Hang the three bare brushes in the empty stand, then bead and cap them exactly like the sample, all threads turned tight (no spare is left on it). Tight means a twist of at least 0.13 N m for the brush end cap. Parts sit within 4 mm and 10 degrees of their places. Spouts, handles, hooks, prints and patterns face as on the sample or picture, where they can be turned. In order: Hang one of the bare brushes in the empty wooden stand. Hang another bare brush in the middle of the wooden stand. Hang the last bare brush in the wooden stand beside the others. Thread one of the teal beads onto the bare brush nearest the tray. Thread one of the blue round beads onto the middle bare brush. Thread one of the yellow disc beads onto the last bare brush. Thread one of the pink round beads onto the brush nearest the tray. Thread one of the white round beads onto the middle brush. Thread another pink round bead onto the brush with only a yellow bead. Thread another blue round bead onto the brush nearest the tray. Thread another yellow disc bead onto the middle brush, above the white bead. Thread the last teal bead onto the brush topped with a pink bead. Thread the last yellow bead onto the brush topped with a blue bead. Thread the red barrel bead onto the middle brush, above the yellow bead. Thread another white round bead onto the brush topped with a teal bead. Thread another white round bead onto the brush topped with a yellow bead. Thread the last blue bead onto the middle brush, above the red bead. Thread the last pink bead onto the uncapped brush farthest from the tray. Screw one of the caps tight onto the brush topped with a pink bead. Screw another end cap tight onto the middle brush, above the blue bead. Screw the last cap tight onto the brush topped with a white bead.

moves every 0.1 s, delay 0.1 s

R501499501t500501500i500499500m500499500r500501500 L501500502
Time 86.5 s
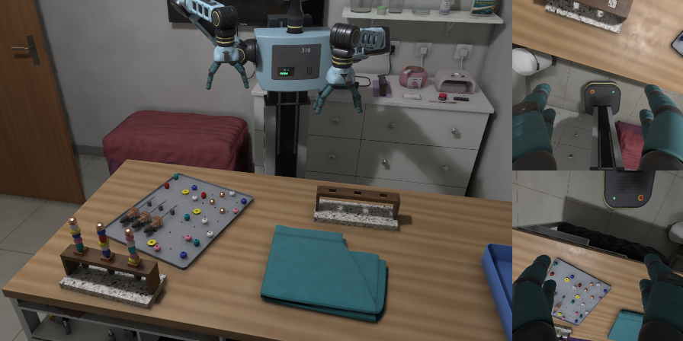C531 R475626601500600500600500507112t519434631i519566631m481566631r481434631e435569667 L564630558500600500400500493112t519566631i519434631m481434631r481566631e604595620

Rt500512500i500488500m500488500r500512500 L504500502
Re497503496 L509500502
Rt500511499i500489499m500489499r500511499 L519499502
Rt500511499i500490499m500490499r500510499 L530499503
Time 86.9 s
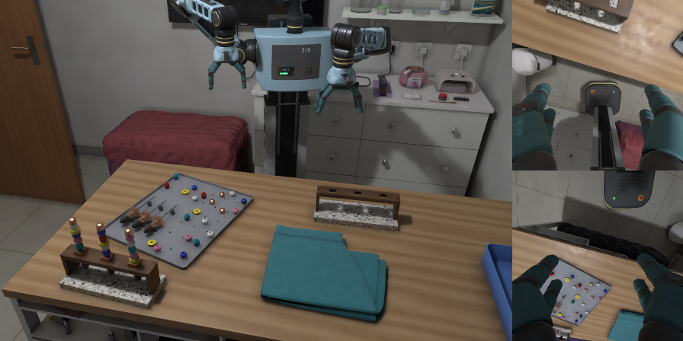C531 R474626601500600500600500507092t519446631i519554631m481554631r481446631e434569666 L566630558500600500400500493112t519566631i519434631m481434631r481566631e606594620

Rt500512500i500489500m500489500r500511500 L543499504
Rt500513500i500488500m500488500r500512500 L556500505
Rt500513500i500488500m500488500r500512500 L560500506
Rt500512500i500488500m500488500r500512500 L557500506
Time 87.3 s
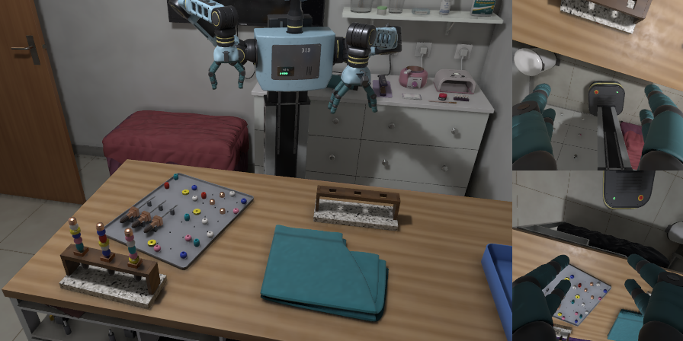C531 R475626601500600500600500507063t519462631i519541631m481541631r481459631e434570666 L580630559500600500400500493112t519566631i519434631m481434631r481566631e618595623

Rt500512500i500488500m500488500r500512500 L546499505
Rt500512500i500488500m500488500r500512500 L533499504
Rt500505500i500488500m500488500r500512500 L521499503
Rt500505500i500495500m500495500r500505500
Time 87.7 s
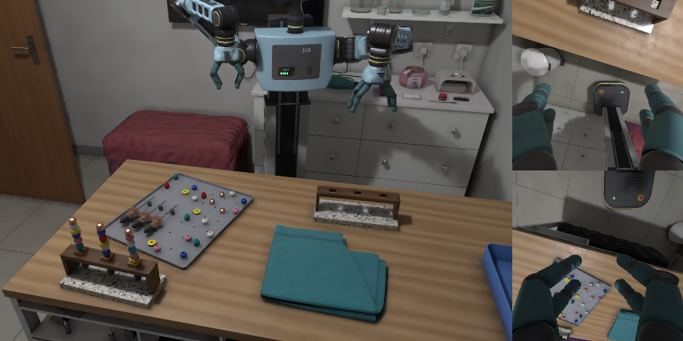C531 R475626601500600500600500507036t519475631i519528631m481528631r481472631e434570666 L593630560500600500400500493112t519566631i519434631m481434631r481566631e626596626

Ri500495500m500495500r500505500
Rt500506499i500493498m500493498r500507498
Rt500513496i500479493m500479493r500521493
Rt500505499i500492498m500492498r500508498
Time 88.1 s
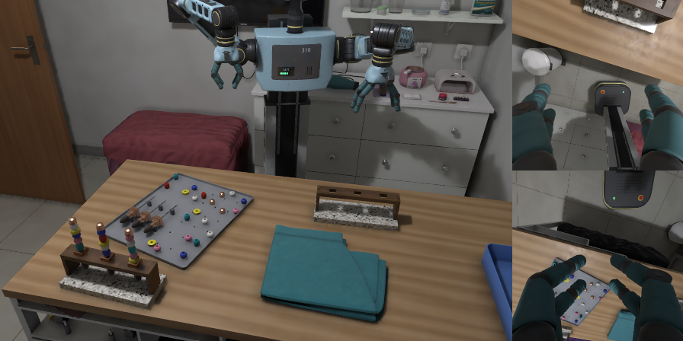C531 R475626601500600500600500507025t519480631i519521630m481521630r481479630e434569666 L594630560500600500400500493112t519566631i519434631m481434631r481566631e627596626

Rt500496502i500504502m500504502r500496502
Rt500492502
hold
R501499503t500498500 L500499502
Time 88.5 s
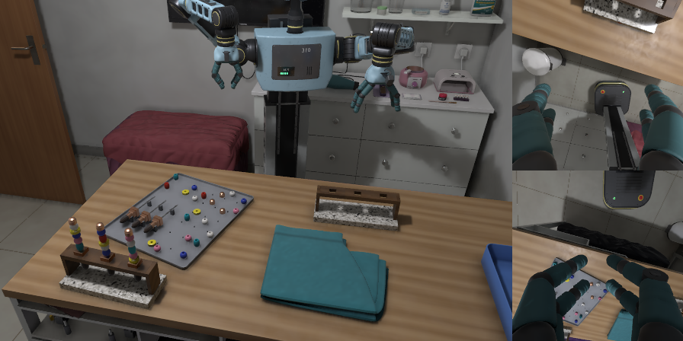C531 R475626601500600500600500507024t519479631i519520631m481520631r481480631e434569666 L594630560500600500400500493112t519566631i519434631m481434631r481566631e627596626

hold
Ri500501500m500501500r500499500
L501500502
L501500502
hold
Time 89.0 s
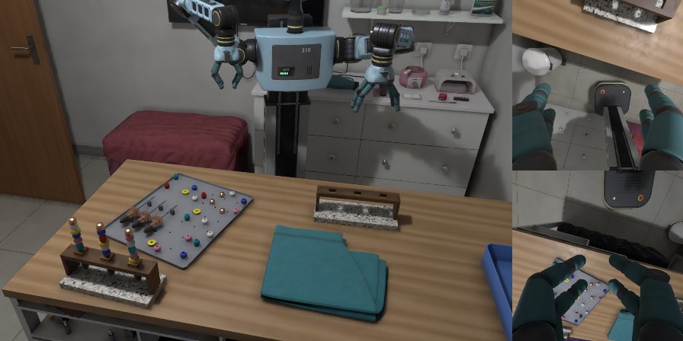C531 R475626602500600500600500507028t519478631i519522631m481522631r481478631e434569667 L594630560500600500400500493112t519566631i519434631m481434631r481566631e627596626

hold
B500500501
B503498508
B507496520
R500500500 B511494534
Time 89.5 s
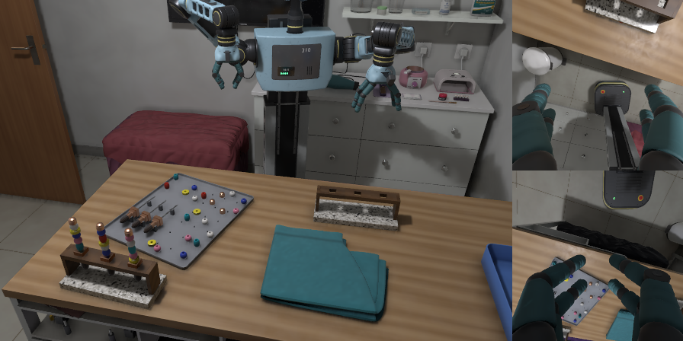C531 R476625600500600500600500509028t519478631i519522631m481522631r481478631e434570665 L595630561500600500400500491112t519566631i519434631m481434631r481566631e627596627

B515492547
B519490558
B522488566
B524487572
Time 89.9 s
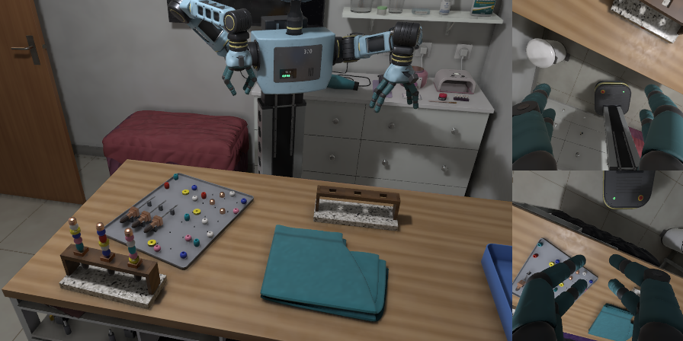C531 R490626582500600500597500526028t519478631i519522631m481522631r481478631e438569638 L615630564500600500403500474112t519566631i519434631m481434631r481566631e635596635

B526487576
B526487576
B525487574
B523488570
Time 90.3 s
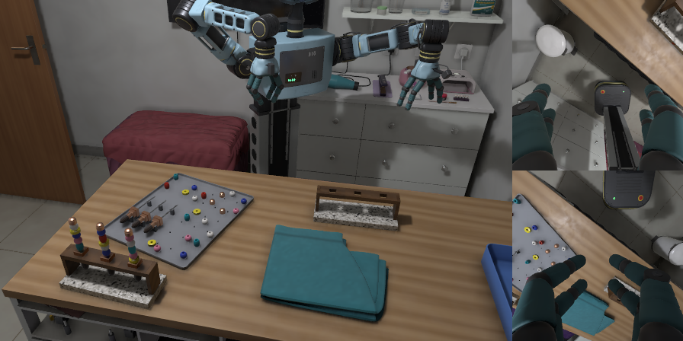C531 R509626565500600500590500544028t519478631i519522631m481522631r481478631e445569614 L635630571500600500410500456112t519566631i519434631m481434631r481566631e641596644

B521489563
B517491553
B513493541
B509495528
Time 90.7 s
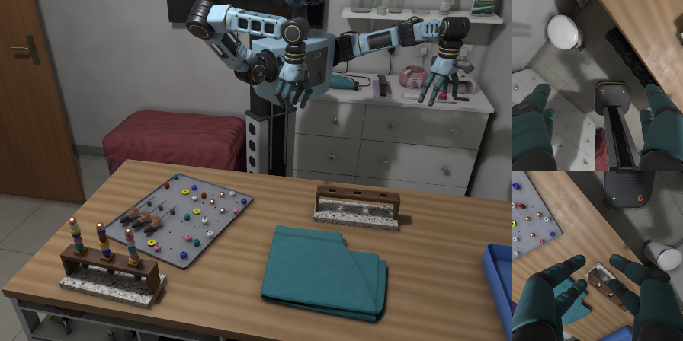C531 R531626552500600500580500560028t519478631i519522631m481522631r481478631e461570585 L654630582500600500420500440112t519566631i519434631m481434631r481566631e646596657

B505497515
hold
hold
hold
